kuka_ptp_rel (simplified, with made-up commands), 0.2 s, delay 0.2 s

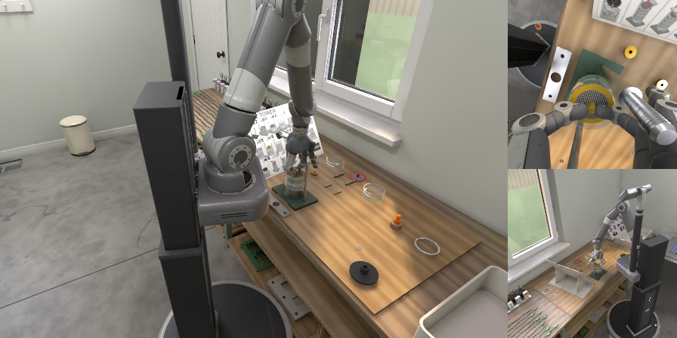R joints -25 20 19 135 -22 31 5, 337 249 129, 0 0 -100, 74 67 0, 8, tips 0 -18 158, 30 98 176, 0 13 160, -30 101 175. Torso joints 804. Base. Camera 26 -730 780, 12 84 -53, 99 -14 0

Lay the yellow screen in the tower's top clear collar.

GRIP(17.6)
SET_thumb({thumb_x 0.0, thumb_y -1.5, thumb_z -0.6})
SET_index({index_x 0.0, index_y 2.3, index_z -1.2})
SET_middle({middle_x 0.0, middle_y 1.7, middle_z -0.7})
